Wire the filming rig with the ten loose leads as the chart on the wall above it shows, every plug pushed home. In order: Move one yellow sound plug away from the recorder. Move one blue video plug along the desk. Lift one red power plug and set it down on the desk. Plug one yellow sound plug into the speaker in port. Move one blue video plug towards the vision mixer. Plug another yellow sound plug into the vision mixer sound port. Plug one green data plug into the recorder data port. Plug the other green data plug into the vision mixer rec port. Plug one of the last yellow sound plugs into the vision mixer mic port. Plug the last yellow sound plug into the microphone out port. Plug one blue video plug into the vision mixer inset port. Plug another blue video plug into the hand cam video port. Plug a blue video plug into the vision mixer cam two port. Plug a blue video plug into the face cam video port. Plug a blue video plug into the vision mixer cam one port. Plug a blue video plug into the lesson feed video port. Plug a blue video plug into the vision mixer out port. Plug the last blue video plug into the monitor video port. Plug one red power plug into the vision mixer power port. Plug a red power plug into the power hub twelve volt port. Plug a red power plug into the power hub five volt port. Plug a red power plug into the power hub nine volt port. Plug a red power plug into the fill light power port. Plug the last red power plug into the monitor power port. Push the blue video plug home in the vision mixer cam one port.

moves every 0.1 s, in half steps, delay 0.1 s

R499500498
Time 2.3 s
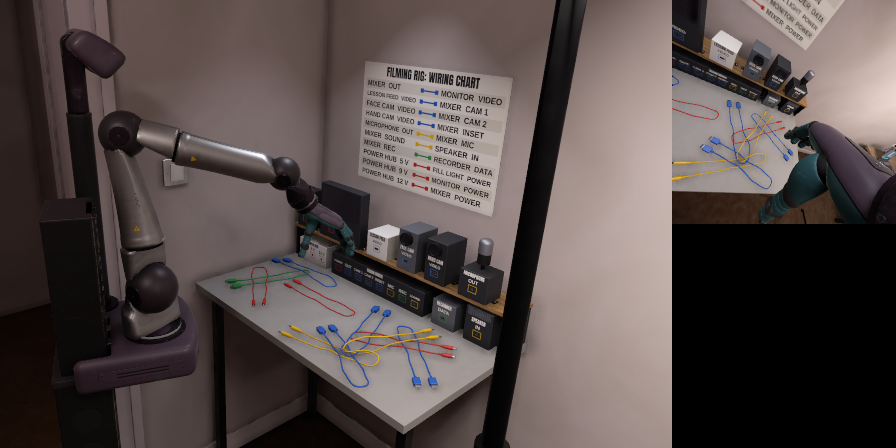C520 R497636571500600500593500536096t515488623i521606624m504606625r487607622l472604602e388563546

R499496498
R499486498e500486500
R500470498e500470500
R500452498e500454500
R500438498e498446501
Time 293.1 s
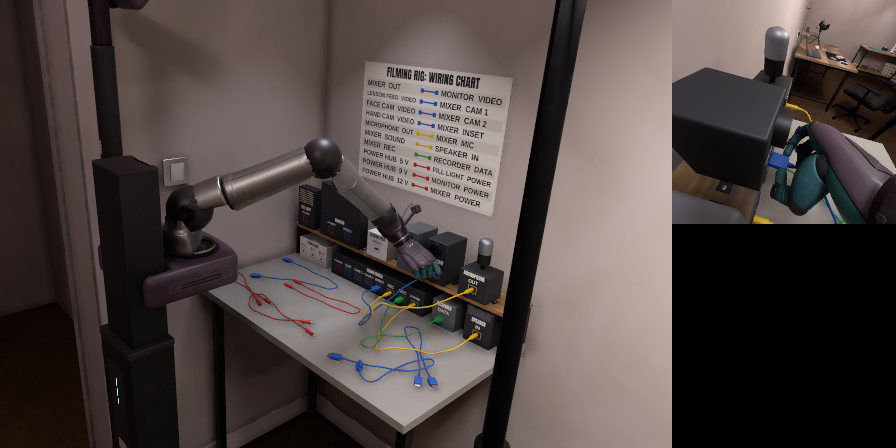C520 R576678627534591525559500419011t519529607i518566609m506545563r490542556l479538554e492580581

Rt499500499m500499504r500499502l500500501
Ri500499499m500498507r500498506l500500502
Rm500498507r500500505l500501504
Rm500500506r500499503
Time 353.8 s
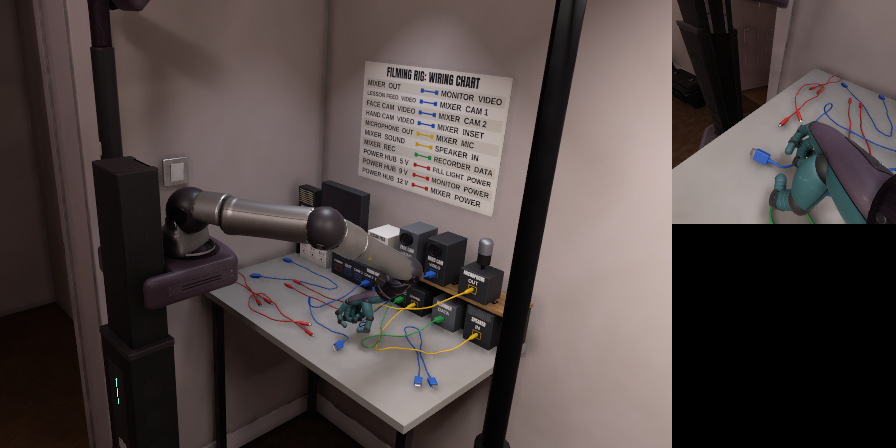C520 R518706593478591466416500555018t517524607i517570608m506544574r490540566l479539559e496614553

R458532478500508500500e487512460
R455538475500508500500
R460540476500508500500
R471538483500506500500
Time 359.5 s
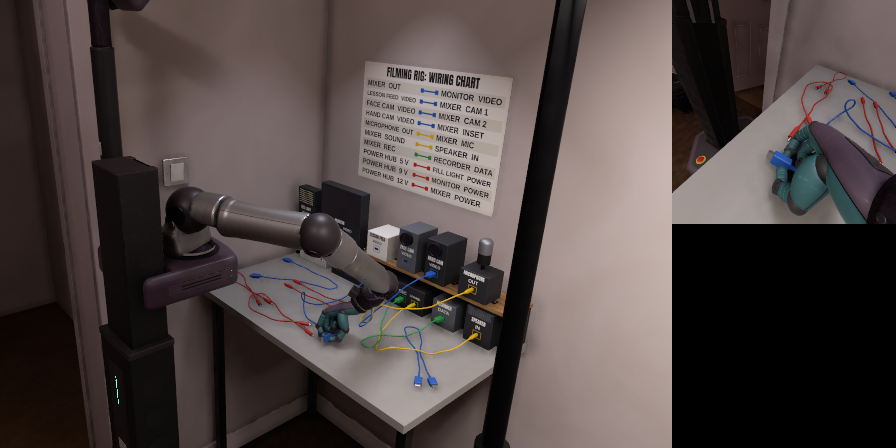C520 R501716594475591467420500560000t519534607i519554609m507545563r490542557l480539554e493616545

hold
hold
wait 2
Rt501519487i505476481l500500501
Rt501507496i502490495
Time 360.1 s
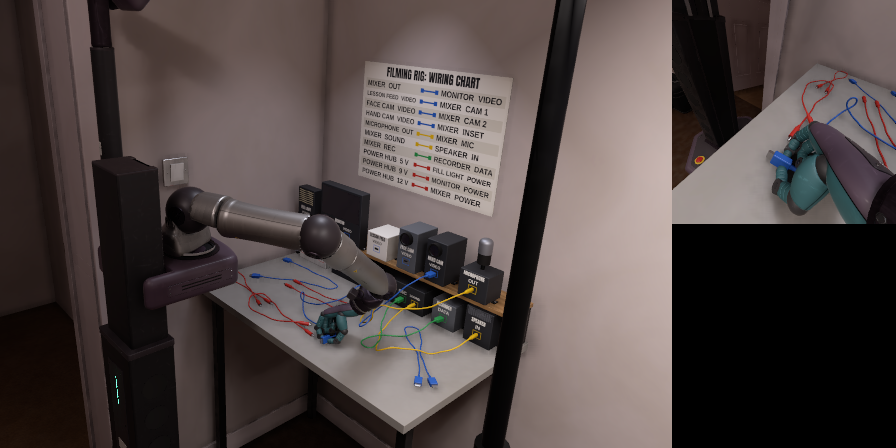C520 R501717595475591467420500560000t519534607i519554609m507545563r490542557l480539554e493617546

Rt500499500i500501500l501500500
Rt500497500i500503500l501500500
Rt500494501i500505500
Rt498487498i498516498m500499505r500498503l500500503
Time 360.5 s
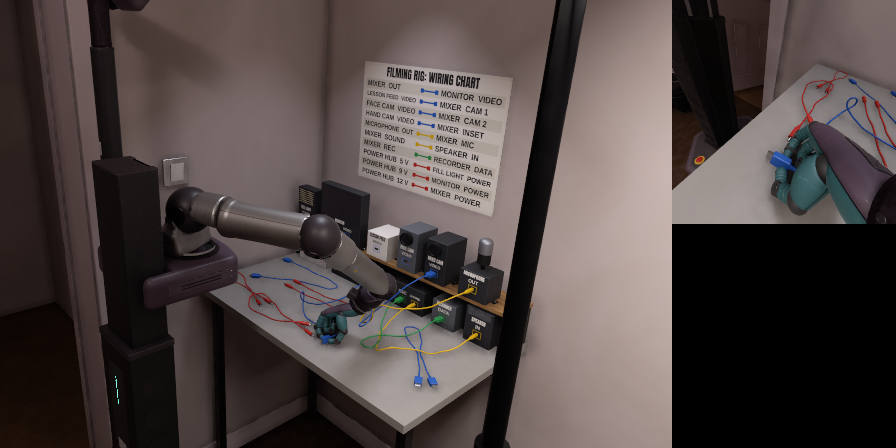C520 R501717595475591467420500560004t519532608i519556609m507545563r490542557l480539554e493617546

Rt498487499i498517498m500500506r500499506
Rt497489498m500500506
Rt499499500i500502500m500500506r500499503l500500502
Rt500503500i500497500m500499505r500500502
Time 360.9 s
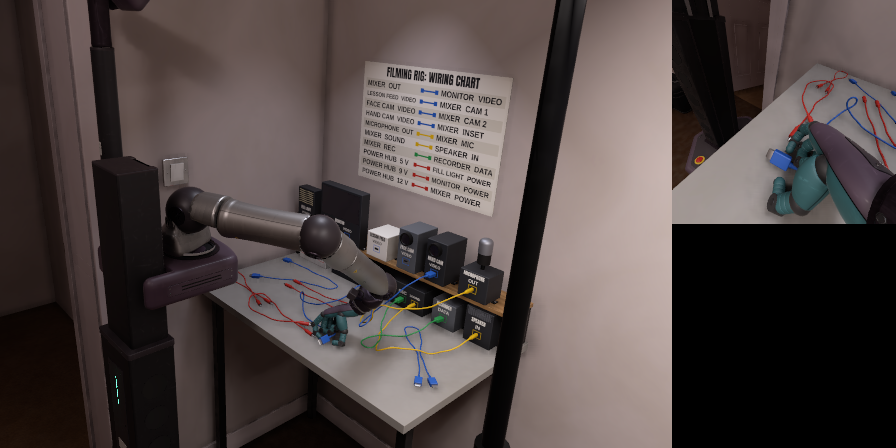C520 R501717595475591467420500560025t517518606i517573607m507544569r490540562l479538557e493617546

Rt500504500r500500502l500500502
Rt500504500i500498500r500500502
Rt500504500m499500502r500500502
Rl500501501
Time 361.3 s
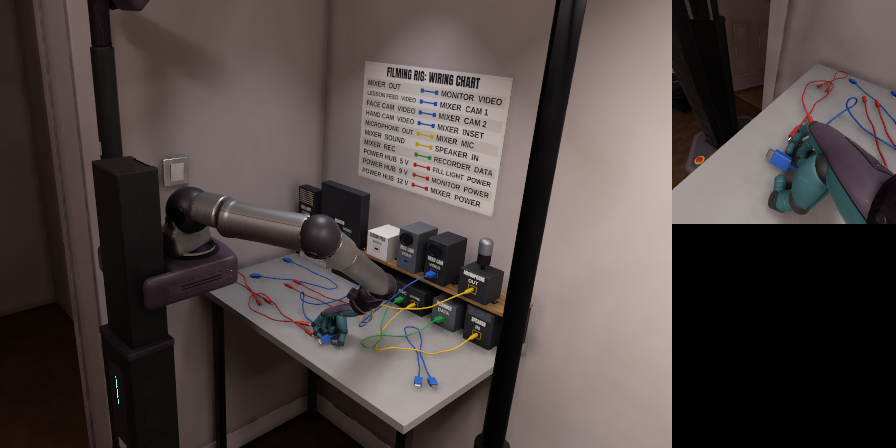C520 R501717595475591467420500560018t517523606i517569608m507543574r491540565l479538559e493617546

Rm500500501
Rt500501500
Rt500499500i500501500
R498494500
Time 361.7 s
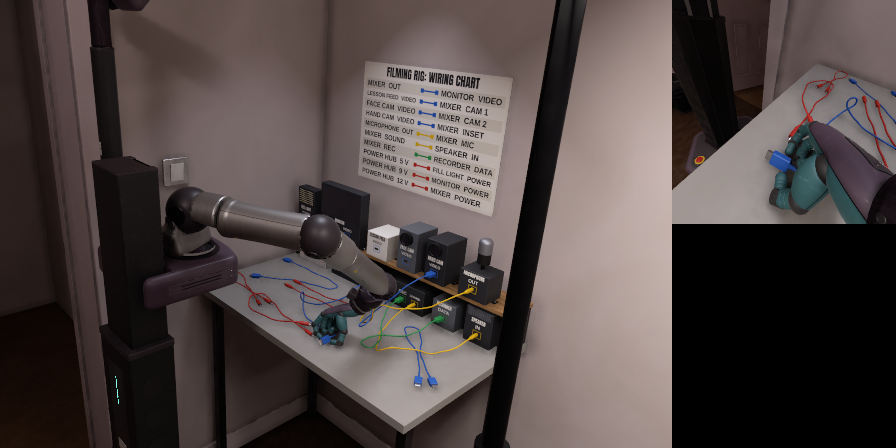C520 R501717595475591467420500560016t517525606i517569608m506543575r491540566l479539560e493617545

R500488500
R503476503
R511464507
R521452515e501480504
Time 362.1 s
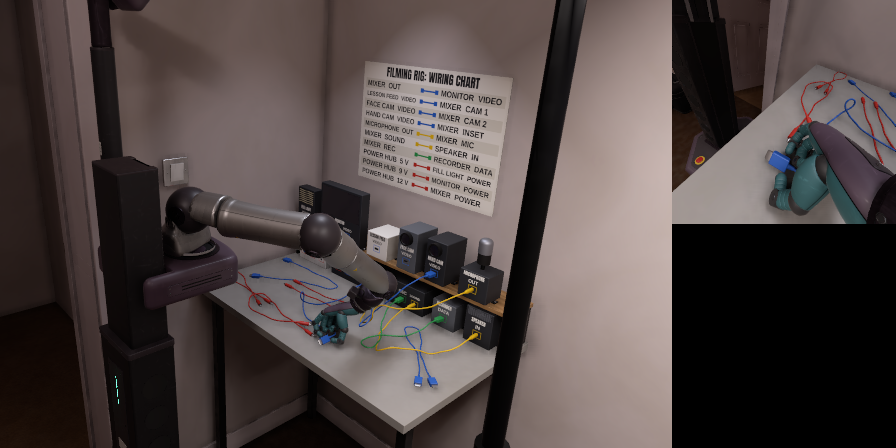C520 R501715595475591467420500560017t517524606i517570608m506543575r491540566l479539560e493616545

R530448521
R533452524
R530462521
R521476515
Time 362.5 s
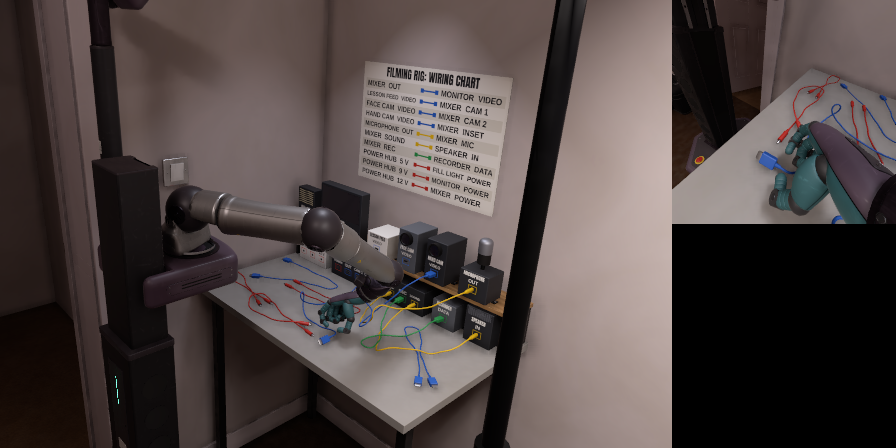C520 R506708598475591467420500560017t517524606i517570608m506543575r491540566l479539560e494613547

hold
hold
hold
hold
R491502496500502500500
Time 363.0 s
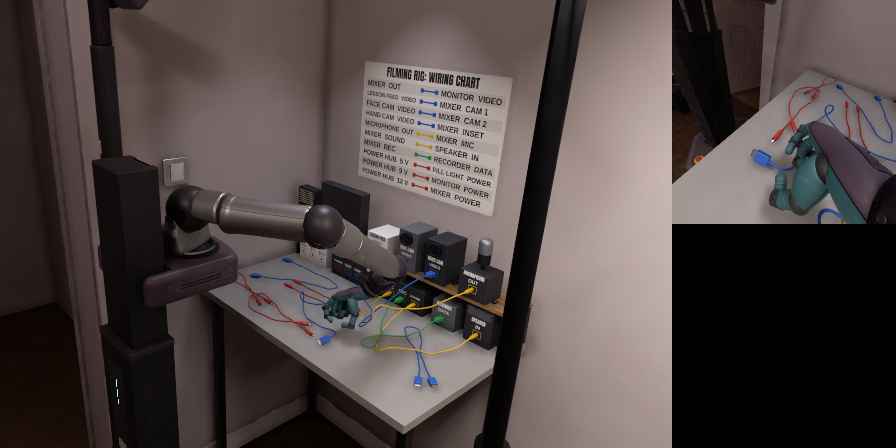C520 R508706599475591467420500560017t517524606i517570608m506543575r491540566l479539560e494612549

R483510492500506498500
R471522485500512498500
R460532478500518498500
R458538476500518500500
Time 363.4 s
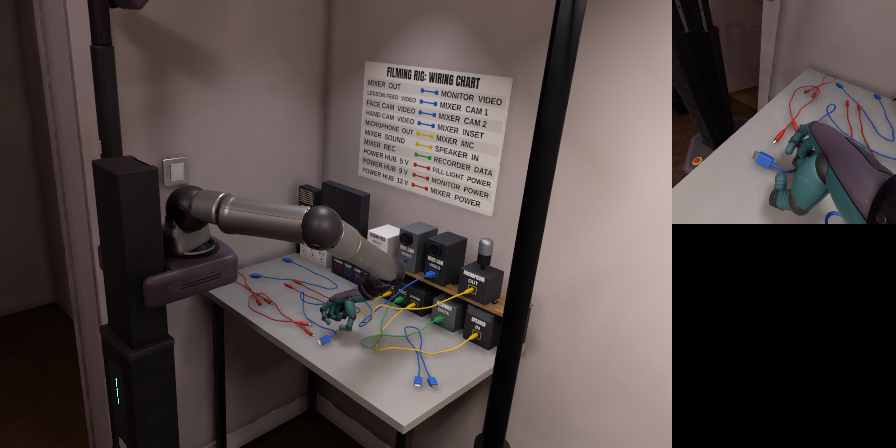C520 R506708598475591468422500563017t517524606i517570608m506543575r491540566l479539560e494612547

R461540481500516500500
R472538487
R483536492500506500500
R491528496
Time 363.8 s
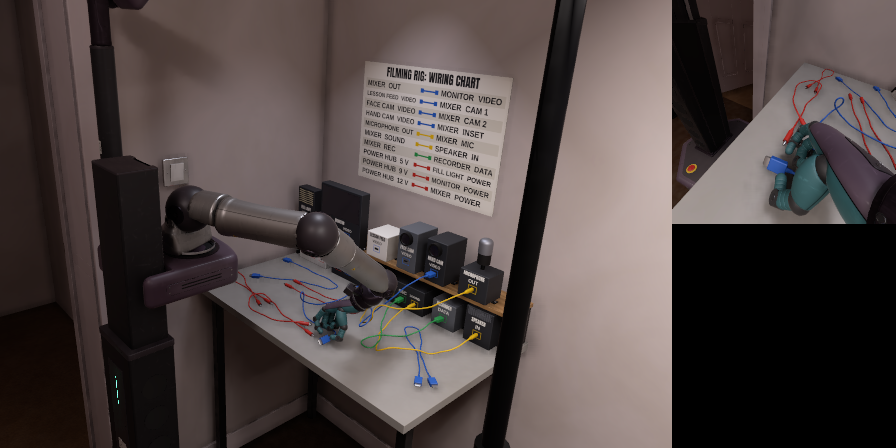C520 R500714595472591470428500569017t517524606i517570608m506543575r491540566l479539560e491614542

R496518499
hold
hold
hold
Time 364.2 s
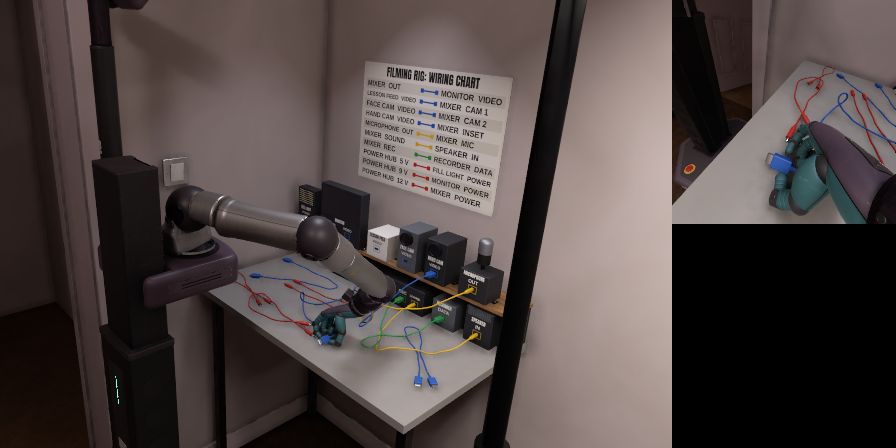C520 R500717595472591471428500569017t517524606i517570608m506543575r491540566l479539560e491616542

R496500499
hold
hold
R498500500
